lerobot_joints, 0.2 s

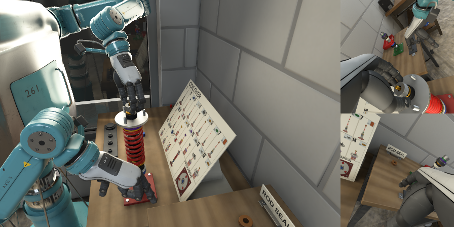R joints 16 17 -5 133 17 -101 23, 439 -220 920, 0 14 -99, 100 -4 0, 72, tips 15 -12 123, 16 105 124, 6 44 74. L joints 110 25 -96 124 66 -64 64, 399 -18 1037, 0 1 -100, -73 69 1, 33, tips 15 -22 124, 24 -71 125, 6 -70 126. Torso joints 304. Base. Camera 573 -535 1329, -10 85 -51, 99 12 0
{"right_j1.pos": 16.3, "right_j2.pos": 16.6, "right_j3.pos": -5.0, "right_j4.pos": 133.3, "right_j5.pos": 17.0, "right_j6.pos": -101.4, "right_j7.pos": 23.0, "right_grip.pos": 75, "right_thumb_x.pos": 15.1, "right_thumb_y.pos": -12.3, "right_thumb_z.pos": 123.0, "right_index_x.pos": 15.6, "right_index_y.pos": 105.5, "right_index_z.pos": 123.8, "right_middle_x.pos": 6.1, "right_middle_y.pos": 44.0, "right_middle_z.pos": 74.0, "left_j1.pos": 109.9, "left_j2.pos": 24.8, "left_j3.pos": -96.0, "left_j4.pos": 124.1, "left_j5.pos": 66.4, "left_j6.pos": -64.2, "left_j7.pos": 64.2, "left_grip.pos": 35, "left_thumb_x.pos": 15.4, "left_thumb_y.pos": -22.3, "left_thumb_z.pos": 124.3, "left_index_x.pos": 23.5, "left_index_y.pos": -71.0, "left_index_z.pos": 125.3, "left_middle_x.pos": 6.0, "left_middle_y.pos": -70.4, "left_middle_z.pos": 125.6, "t1.pos": 304.3, "forward.pos": 0.0, "left.pos": 0.0, "turn_left.pos": 0.0}

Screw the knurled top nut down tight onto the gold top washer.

{"right_j1.pos": 16.1, "right_j2.pos": 16.6, "right_j3.pos": -4.9, "right_j4.pos": 133.3, "right_j5.pos": 17.0, "right_j6.pos": -101.2, "right_j7.pos": 22.9, "right_grip.pos": 75, "right_thumb_x.pos": 15.0, "right_thumb_y.pos": -12.0, "right_thumb_z.pos": 123.1, "right_index_x.pos": 15.8, "right_index_y.pos": 105.6, "right_index_z.pos": 124.2, "right_middle_x.pos": 6.1, "right_middle_y.pos": 44.0, "right_middle_z.pos": 73.8, "left_j1.pos": 111.9, "left_j2.pos": 15.9, "left_j3.pos": -96.8, "left_j4.pos": 124.2, "left_j5.pos": 62.9, "left_j6.pos": -82.5, "left_j7.pos": 97.0, "left_grip.pos": 34, "left_thumb_x.pos": 15.6, "left_thumb_y.pos": -22.0, "left_thumb_z.pos": 124.3, "left_index_x.pos": 23.5, "left_index_y.pos": -71.0, "left_index_z.pos": 125.3, "left_middle_x.pos": 5.9, "left_middle_y.pos": -70.3, "left_middle_z.pos": 125.6, "t1.pos": 305.1, "forward.pos": 0.0, "left.pos": 0.0, "turn_left.pos": 0.0}
